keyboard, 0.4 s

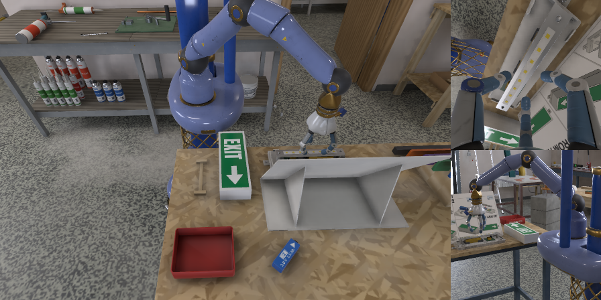R 299 604 615, -1 100 1, 3 1 -100, 57, tips 0 -36 147, 32 18 147, -31 18 146. Base. Camera 691, 0 71 71, 100 1 0

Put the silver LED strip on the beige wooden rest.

> a2 f19 e1
